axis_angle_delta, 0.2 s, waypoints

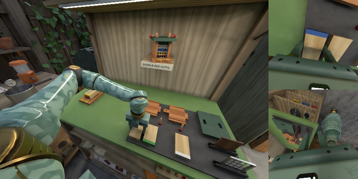R 462 -424 1038, 1 47 -88, -76 -57 -31, 31. L 405 193 884, 0 0 -100, 22 -98 0, 65. Base. Head 34 34. Camera 160 49 1341, 68 46 -57, 56 -83 0

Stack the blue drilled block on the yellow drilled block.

right position: 0.0 0.0 0.0
left position: -0.1 0.0 -0.1; rotation: 0.81 0.59 0.00 0.5; gripper: 2.5
base: 0.0 0.0 0.0
